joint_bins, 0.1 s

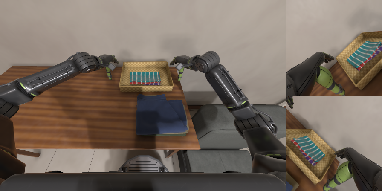R joints 46 38 -33 103 39 -70 23, 594 -193 957, 26 8 -96, 93 26 27, 96, tips 15 -12 123, 21 106 124, 4 106 126, -12 107 121, -28 104 102. L joints 74 50 -76 103 41 -52 51, 605 180 960, 31 -8 -95, -92 22 -32, 96, tips 15 12 123, 21 -104 125, 4 -106 125, -12 -107 121, -28 -104 102. Torso joints 394. Base. Head 0 52. Camera 98 0 1355, 61 0 -79, 0 -100 0

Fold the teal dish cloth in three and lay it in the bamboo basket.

128 129 129 128 131 128 126 255 128 128 128 128 128 128 128 128 128 128 128 128 128 128 128 128 130 128 129 129 128 127 255 128 128 128 128 128 128 128 128 128 128 128 128 128 128 128 128 128 128 128 128 128
